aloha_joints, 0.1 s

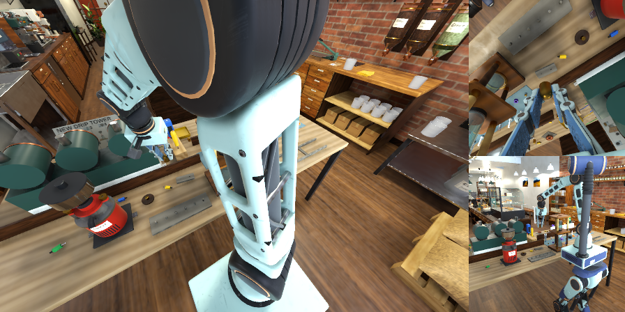R joints -27 6 -9 113 -15 47 49, 488 96 305, 30 -11 -95, 38 93 1, 22. Torso joints 384. Base. Head -32 45. Camera -11 93 723, 60 -37 -71, -52 -85 0
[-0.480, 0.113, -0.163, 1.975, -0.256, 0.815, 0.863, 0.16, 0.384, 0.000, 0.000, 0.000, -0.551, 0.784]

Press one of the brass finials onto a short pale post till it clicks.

[-0.407, 0.078, -0.191, 1.914, -0.197, 0.880, 0.662, 0.09, 0.384, 0.000, 0.000, 0.000, -0.551, 0.784]
